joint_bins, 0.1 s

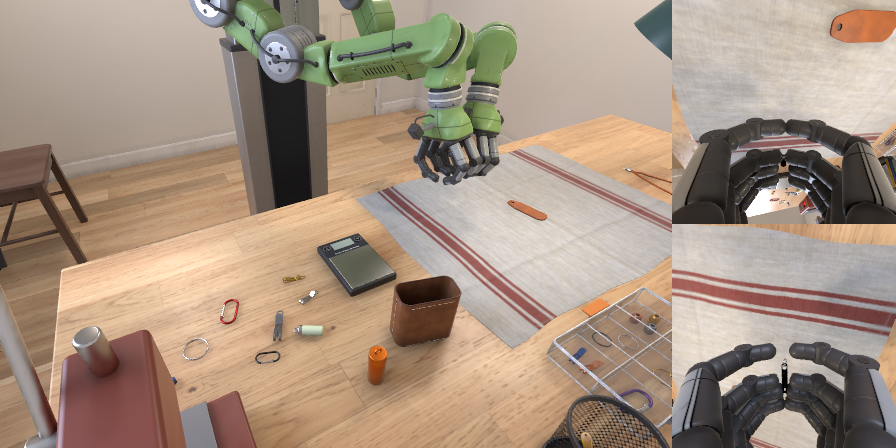R joints -38 12 32 60 139 113 -9, 512 120 76, 20 6 -98, -97 -16 -21, 12, tips 18 -15 130, 18 13 130, -18 13 131, -18 -13 130. L joints 8 -14 39 83 160 117 -36, 505 170 68, 24 -31 -92, 97 15 20, 0, tips 18 8 130, 18 -6 130, -18 -9 131, -18 9 131. Torso joints 707. Camera 991 -382 454, -71 37 -59, 47 88 -1

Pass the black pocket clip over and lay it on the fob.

128 128 128 128 128 128 128 38 128 128 128 128 128 128 128 128 128 128 128 128 128 128 128 128 128 128 128 0 128 128 128 128 128 128 128 128 128 128 128 128 128
